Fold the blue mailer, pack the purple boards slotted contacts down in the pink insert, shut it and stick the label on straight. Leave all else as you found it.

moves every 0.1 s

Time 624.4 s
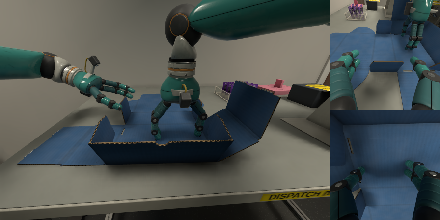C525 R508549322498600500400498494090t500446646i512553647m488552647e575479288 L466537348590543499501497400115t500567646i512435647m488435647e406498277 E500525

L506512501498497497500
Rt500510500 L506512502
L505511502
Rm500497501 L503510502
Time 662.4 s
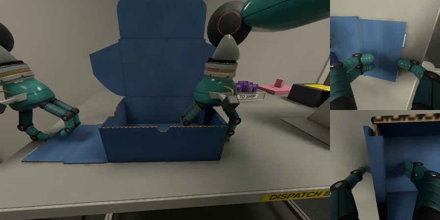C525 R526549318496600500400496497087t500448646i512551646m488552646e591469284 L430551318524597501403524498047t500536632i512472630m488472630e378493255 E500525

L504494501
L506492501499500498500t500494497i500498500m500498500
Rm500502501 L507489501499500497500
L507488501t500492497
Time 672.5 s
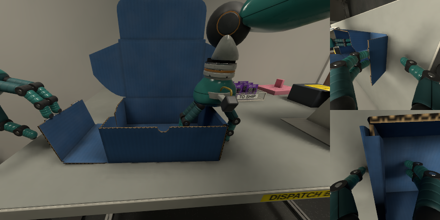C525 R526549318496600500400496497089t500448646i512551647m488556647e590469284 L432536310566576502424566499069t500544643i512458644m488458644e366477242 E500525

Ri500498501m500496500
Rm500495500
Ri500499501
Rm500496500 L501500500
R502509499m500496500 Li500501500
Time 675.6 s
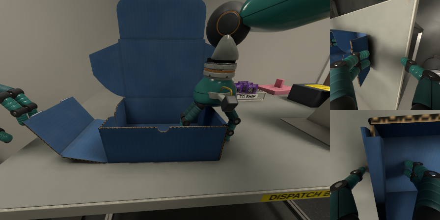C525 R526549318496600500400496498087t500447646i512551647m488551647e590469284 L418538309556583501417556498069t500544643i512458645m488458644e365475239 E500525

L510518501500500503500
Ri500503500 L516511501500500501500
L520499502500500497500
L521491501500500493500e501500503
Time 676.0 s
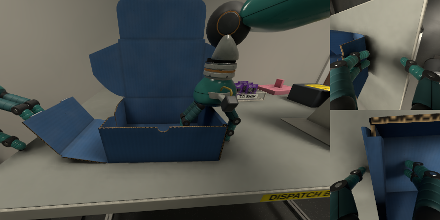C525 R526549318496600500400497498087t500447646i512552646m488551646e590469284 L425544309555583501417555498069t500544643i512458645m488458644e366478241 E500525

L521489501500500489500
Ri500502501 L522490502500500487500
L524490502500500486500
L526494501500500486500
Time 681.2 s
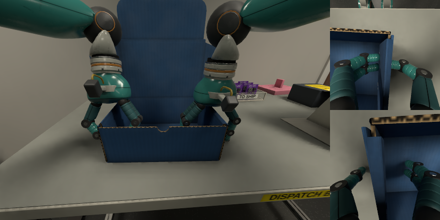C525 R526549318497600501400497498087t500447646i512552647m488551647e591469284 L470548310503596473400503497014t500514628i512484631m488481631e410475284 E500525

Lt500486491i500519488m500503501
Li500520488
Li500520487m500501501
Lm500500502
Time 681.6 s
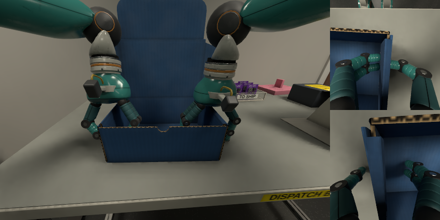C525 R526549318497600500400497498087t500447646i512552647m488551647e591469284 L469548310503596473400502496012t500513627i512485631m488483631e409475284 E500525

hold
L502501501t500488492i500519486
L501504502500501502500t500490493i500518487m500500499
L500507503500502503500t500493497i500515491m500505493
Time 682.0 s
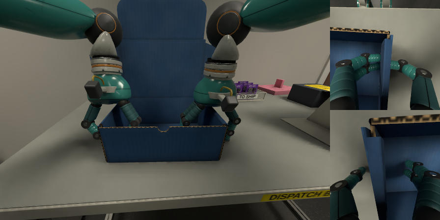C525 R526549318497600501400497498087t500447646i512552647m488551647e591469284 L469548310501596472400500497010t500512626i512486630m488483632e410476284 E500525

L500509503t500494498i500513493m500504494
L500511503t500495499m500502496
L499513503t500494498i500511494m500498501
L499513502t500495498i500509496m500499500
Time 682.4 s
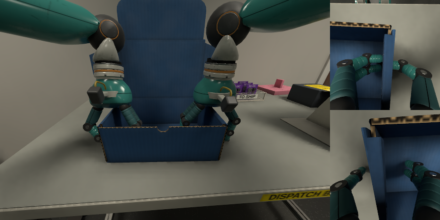C525 R526549318497600501400497498087t500447646i512552647m488552647e590469284 L469551311501596473400500498008t500512627i512489627m488485628e411477284 E500525

Ri500500501 L499512501i500508497
L500511501
L500512501t500496499i500507498m500499500
L500512501i500505501
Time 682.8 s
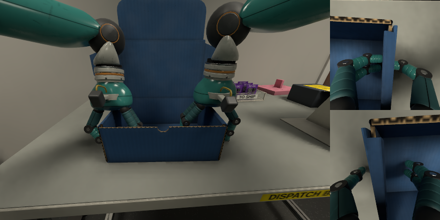C525 R526549318497600501400497498087t500447646i512552647m488552647e590469284 L469552311501596474400500498008t500512626i512490627m488485628e411478285 E500525

L499512500
hold
hold
Ri500499501
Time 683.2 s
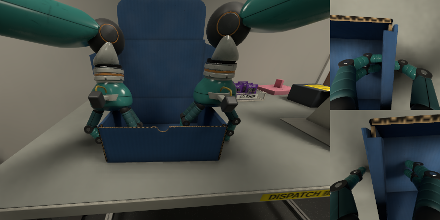C525 R526549318496600501400496498087t500447646i512552647m488552647e590469284 L469552311501597475400500498008t500512626i512490629m488485628e411478284 E500525

hold
hold
hold
hold
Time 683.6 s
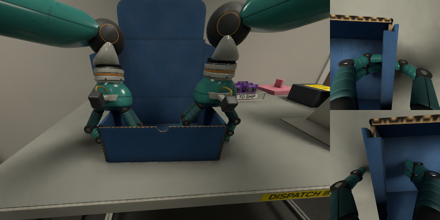C525 R526549318496600501400496498087t500447646i512552647m488552647e590469284 L469552311501597475400500498008t500512626i512490629m488485628e411478285 E500525

hold
hold
hold
hold
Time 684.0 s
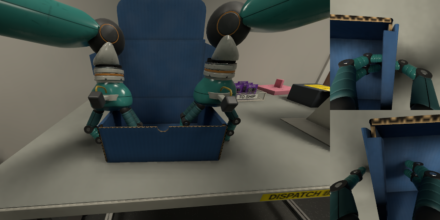C525 R526549318496600501400496498087t500447646i512552647m488552647e590469284 L469552311501597475400500498008t500512626i512490629m488485628e411478285 E500525

L499512499
L499513499
L499515499
Rm500504501 L499515499
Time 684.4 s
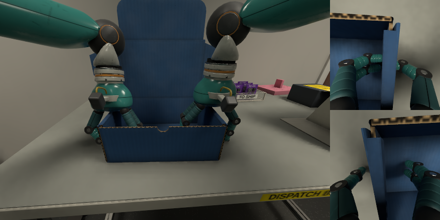C525 R526549318497600501400497498087t500447646i512552647m488552647e590469284 L469553311501597475400500498008t500512626i512490629m488485628e411478285 E500525

L499515499t500496499
Ri500499500
hold
hold
Rm500505500 L498508499t500492497i500508497m500503499
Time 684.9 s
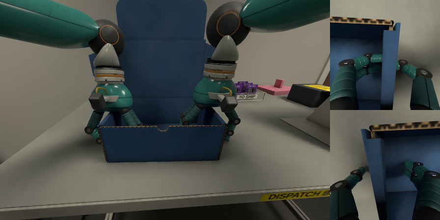C525 R526549318497600501400497498087t500447646i512552646m488551647e590469284 L469553311501597475400500498008t500512627i512490629m488485628e411478285 E500525

L498501499t500492496m500504498
L498494499t500498499i500503499m500501500
Ri500499501 L499488499t500502500i500500499m500497501
L499489500t500504500i500499498m500495501
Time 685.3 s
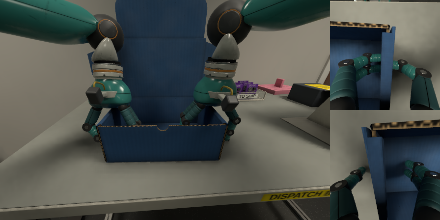C525 R526549318496600501400496498087t500447646i512552646m488552646e591468284 L469550310500596473400500498008t500512627i512488631m488486627e410476284 E500525

L499496500t500505500i500498498m500494501
Ri500498501 Lt500505500i500497499m500494501
Lt500512502i500486500m500487502
Lt500512503i500483500m500490502
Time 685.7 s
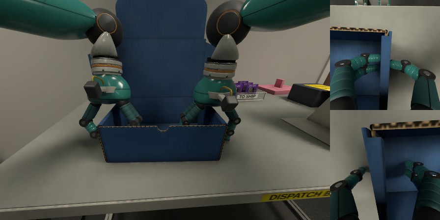C525 R526549318497600501400497498087t500448646i512552646m488552647e590468284 L468548311500596473400500498021t500519628i512483630m488478629e410476284 E500525

Li500487500m500495501
Lt500505501i500495500m500499501
hold
hold
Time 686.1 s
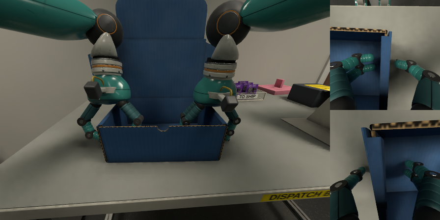C525 R526549318497600501400497498087t500448646i512552646m488552647e590468284 L468549310500596473400500498040t500529630i512471630m488472630e410476284 E500525

hold
Ri500498501
Rm500504501 L500502500
hold
Rm500504500
L500502501
hold
R501501499t500491500i500508501m500514500 L500494500502500500500
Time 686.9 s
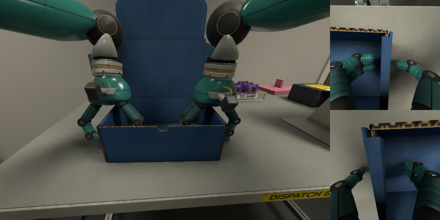C525 R526549318497600500400497498088t500447646i512552647m488552647e590468284 L469549310500596473400500498040t500529630i512472630m488472630e410476284 E500525

R501487499t500483500i500518500m500524498 L499481500505500500500e493483498
R500468498t500479500i500525498m500525497 L499468499507500500500
R500453497t500486500i500516499m500512499 L499459496509500500500
R504453493i500506500m500502501e506471494 L497459492510500500500
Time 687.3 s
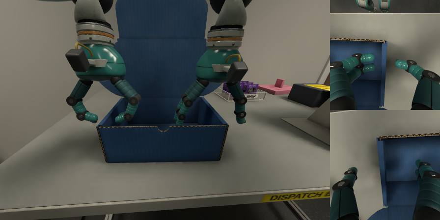C525 R526533317499600501400499498126t500426646i512576646m488578645e591461283 L468533309500599486400500498040t500529630i512472630m488472630e406467282 E500525

R510455487m500496502 L493459489511500500500
R514462483i500498500m500497501 L491465487509500501500
R514471483 L491472486507499501500
R511483488 L494483489504500500500
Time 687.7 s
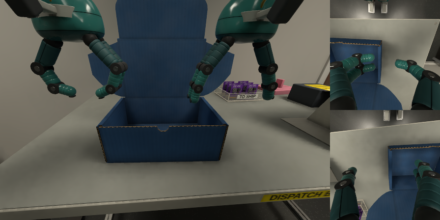C525 R532518310500600501400500498126t500425646i512573647m488574647e598451278 L465518304500600500400500497040t500529630i512472630m488472630e398457277 E500525

R505493495
L500500500500500500500
L500501501
hold
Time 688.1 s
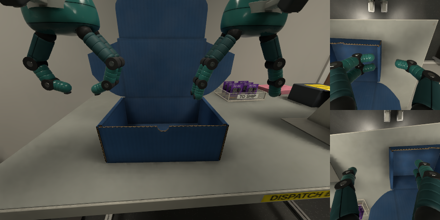C525 R533517309500600500400500498126t500425646i512574646m488574646e600450276 L464518303500600501400500498040t500529630i512472630m488472630e396455275 E500525

hold
hold
hold
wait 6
R504501496500509500500t500508500i500491500m500491500
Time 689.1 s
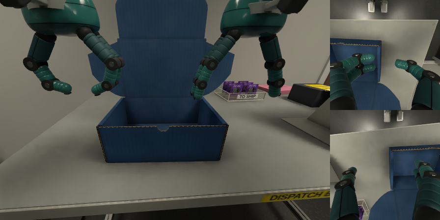C525 R533517309500600500400500498126t500425646i512574646m488574646e600450277 L464518303500600500400500498040t500529630i512472630m488472630e396456275 E500525

R508502492500519500500t500512499i500487500m500488500
R512502490500526500500t500510499i500488500m500489500
R513502489500530500500t500508500i500489500m500489500e512494490
R513502488500531500500t500507500i500488500m500489500e512493489
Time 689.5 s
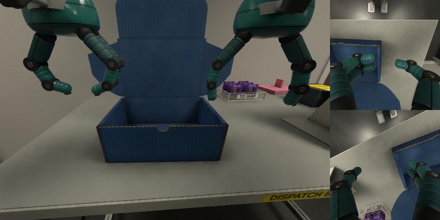C525 R537518305500600500406500534105t500438646i512559647m488560647e604449273 L464518303500600500400500498040t500529630i512472630m488472630e396456275 E500525

R513501488500531500500t500506500i500488500m500489500e512495489
R514501488500531500500t500506500i500488500m500489500e512496489
R514502488500531500500t500507500i500488500m500489500
R514502488500531500500t500508500i500488500m500489500
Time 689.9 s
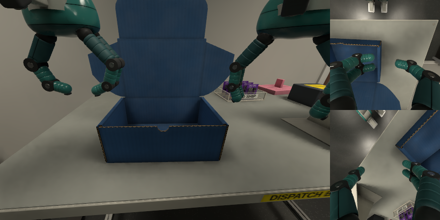C525 R543518300500600501432499574083t500446646i512544647m488546647e610447268 L464518303500600500400500498040t500529630i512472630m488472630e396456275 E500525

R514501488500532500500t500509500i500488500m500488500
R514502488499532500500t500509500i500488500m500488500
R513502488499531500500t500509500i500488500m500488500
R513502488500531499500t500509500i500488500m500488500e510495487
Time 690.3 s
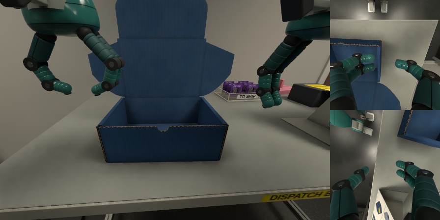C525 R549519295499600500469500595061t500455646i512532647m488534647e616446262 L464518303500600500400500498040t500529630i512472630m488472630e396456275 E500525

R514501488500531499500t500511500i500487500m500488500e510494486
R514501488500531500500t500512500i500488500m500487500
R514502488500531500500t500512500i500494500m500489500
R513501488500531500500t500513500i500495500m500494500
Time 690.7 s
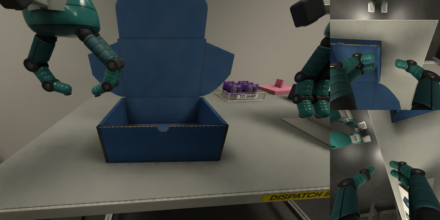C525 R555519289500600500516500599034t500468646i512518647m488520647e621445256 L464518303500600500400500498040t500529630i512472630m488472630e396456275 E500525

R513502488500531500500t500513500m500496500
R511501490500526500500t500502499i500497499m500497499
R508501493500519500500t500506498i500494498m500494498
R504501496500511500500t500502499i500499499m500499499
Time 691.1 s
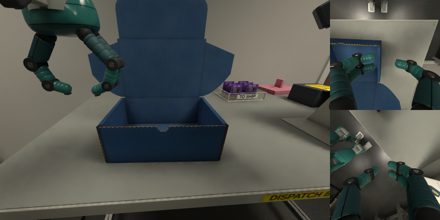C525 R560520285500600500558500582017t500479645i512513646m488513646e625445250 L464518303500600500400500498040t500529630i512472630m488472630e396456275 E500525

Rt500509498i500496499m500496499
Rt500512496i500493497m500493497
Rt500514494i500491496m500490496
Rt500498502i500505501m500505501
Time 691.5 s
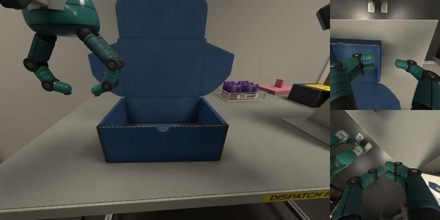C525 R561520284500600500561500580002t500489642i512508644m488508644e625445249 L464518303500600500400500498040t500529630i512472630m488472630e396456275 E500525

Rt500493504i500508503m500508503
R501499500
hold
R500499499
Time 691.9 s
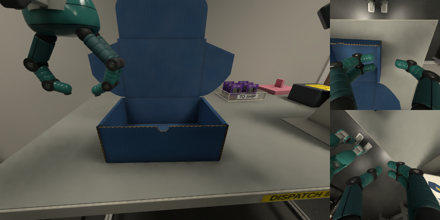C525 R561520284500600500560500580012t500485645i512514646m488514646e625445249 L464518303500600500400500498040t500529630i512472630m488472630e396456275 E500525

hold
R500500500
hold
B500499501
B500497503
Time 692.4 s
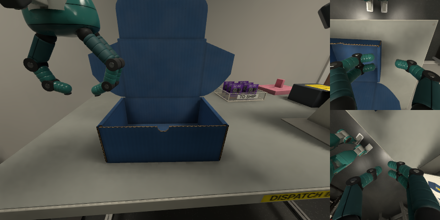C525 R561520284500600500560500580012t500485645i512514646m488514646e625444249 L464518303500600500400500498040t500529630i512472630m488472630e396456276 E500525

B501494506
B501491510
B501488514
B502484517
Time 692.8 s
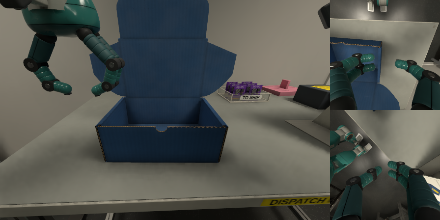C525 R561520284500600500560500580012t500485645i512514646m488514646e625444249 L464518303500600500400500498040t500529630i512472630m488472630e397456275 E500525

B502481520
B502479523
B502477526
B503474529
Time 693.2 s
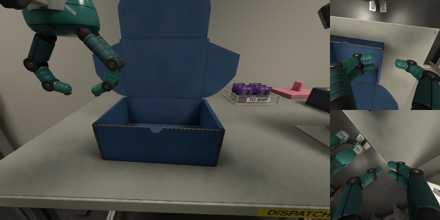C525 R561520284500600500560500580012t500485645i512514646m488514646e624444247 L464518303500600500400500498040t500529630i512472630m488472630e396456277 E500525

B504472532
B504470533
B504468535
B504466537
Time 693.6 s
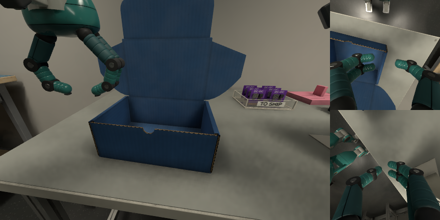C525 R561520284500600500560500580012t500485645i512514646m488514646e624445247 L464518303500600500400500498040t500529630i512472630m488472630e396456277 E500525

B504465539
B504463540
B504463541
B505463542
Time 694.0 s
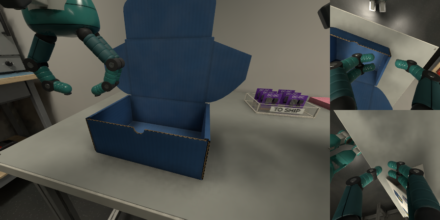C525 R561520284500600500560500580012t500485645i512514646m488514646e625444249 L464518303500600500400500498040t500529630i512472630m488472630e396456275 E500525

B505462543
B505462542
B505461542
B504462541
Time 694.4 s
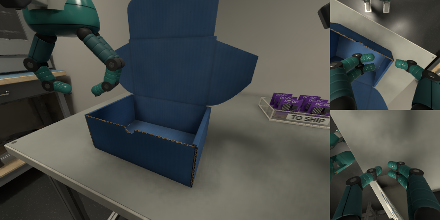C525 R561520284500600500560500580012t500485645i512514646m488514646e625444249 L464518303500600500400500498040t500529630i512472630m488472630e396456275 E500525

B504463541
B504464540
B505465539
B504466538
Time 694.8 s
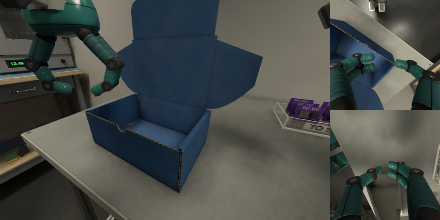C525 R561520284500600500560500580012t500485645i512514646m488514646e625445249 L464518303500600500400500498040t500529630i512472630m488472630e396456276 E500525

B504468535
B504470533
B503472531
B502474529
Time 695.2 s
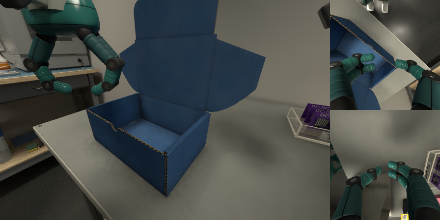C525 R561520284500600500560500580012t500485645i512514646m488514646e624444247 L464518303500600500400500498040t500529630i512472630m488472630e396456276 E500525

B502476526
B503479523
B502482520
B502485517
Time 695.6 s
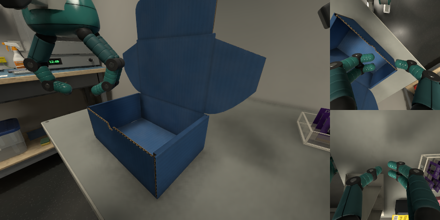C525 R561520284500600500560500580012t500485645i512514646m488514646e625444248 L464518303500600500400500498040t500529630i512472630m488472630e396456276 E500525

B501488513
B501491510
B500494507
hold
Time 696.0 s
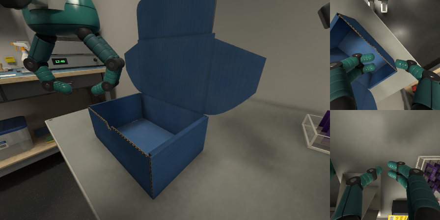C525 R561520284499600500560500580012t500485645i512514646m488514646e625444249 L464518303500600500400500498040t500529630i512472630m488472630e396456275 E500525

hold
hold
hold
hold
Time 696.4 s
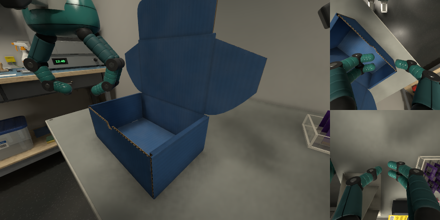C525 R561520284500600500560500580012t500485645i512514646m488514646e625444249 L464518303500600500400500498040t500529630i512472630m488472630e396456275 E500525

hold
E489499
E464498
E430496
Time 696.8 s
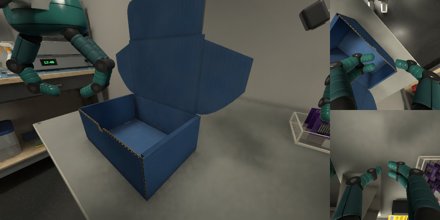C525 R556520289500600500554500584012t500485645i512514646m488514646e623445259 L458518300500600500401500490040t500529630i512472630m488472630e393456267 E495525

E398494
E377493
E369492
E378493
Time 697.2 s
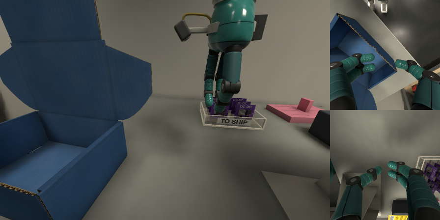C523 R518521308499600500504500600012t500485645i512514646m488514646e591445316 L428519269500600500419500441040t500529630i512472630m488472630e388457208 E465523

E400494
E435496
hold
hold
